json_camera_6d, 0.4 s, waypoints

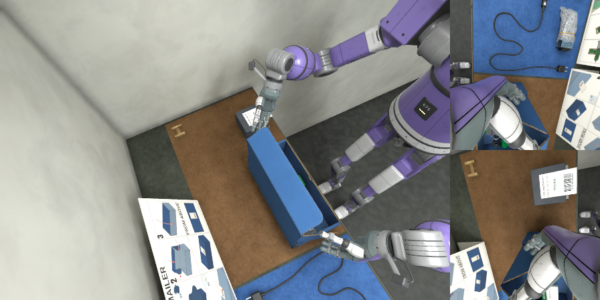R 106 -85 870, -32 94 -12, 10 16 98, 88, tips 15 -4 125, 21 98 126, 4 98 125, -13 98 122. L 272 249 681, -86 -14 49, -32 -61 -73, 88, tips 15 5 125, 21 -98 125, 4 -98 125, -13 -98 122. Base. Camera 1020, -10 -45 -89
{"right": {"position": [0.106, -0.085, 0.870], "rotation": [-0.941, -0.306, 0.144, 0.097, 0.164, 0.982], "gripper": 0.088, "thumb": [0.015, -0.004, 0.125], "index": [0.021, 0.098, 0.126], "middle": [0.004, 0.098, 0.125], "ring": [-0.013, 0.098, 0.122]}, "left": {"position": [0.272, 0.249, 0.681], "rotation": [-0.399, 0.783, -0.477, -0.316, -0.605, -0.730], "gripper": 0.088, "thumb": [0.015, 0.005, 0.125], "index": [0.021, -0.098, 0.125], "middle": [0.004, -0.098, 0.125], "ring": [-0.013, -0.098, 0.122]}, "base": [0.000, 0.000, 0.000]}

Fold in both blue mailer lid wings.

{"right": {"position": [0.094, -0.060, 0.868], "rotation": [-0.950, -0.099, 0.297, 0.290, 0.078, 0.954], "gripper": 0.088, "thumb": [0.015, -0.004, 0.125], "index": [0.021, 0.099, 0.126], "middle": [0.004, 0.098, 0.125], "ring": [-0.013, 0.097, 0.122]}, "left": {"position": [0.247, 0.248, 0.695], "rotation": [-0.482, 0.843, -0.239, -0.495, -0.487, -0.719], "gripper": 0.089, "thumb": [0.015, 0.005, 0.125], "index": [0.021, -0.099, 0.125], "middle": [0.004, -0.099, 0.125], "ring": [-0.014, -0.097, 0.122]}, "base": [0.000, 0.000, 0.000]}
